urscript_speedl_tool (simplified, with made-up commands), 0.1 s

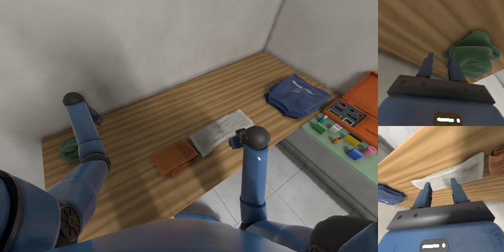R 220 615 349, 3 90 44, -97 14 -22, 48. L -524 690 487, -15 99 8, -54 -1 -84, 38. Base. Head 3 54. Camera 1584, 0 81 58, 100 0 0

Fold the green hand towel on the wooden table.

right: speedl(in_tool([0.005, 0.004, 0.021, 0.00, 0.00, 0.00]), a=5)
right: rq_move(125)
left: speedl(in_tool([0.006, 0.002, 0.022, 0.00, 0.00, 0.00]), a=5)
left: rq_move(152)
set_base([0.000, 0.000, 0.00])
set_head([0.00, 0.00])
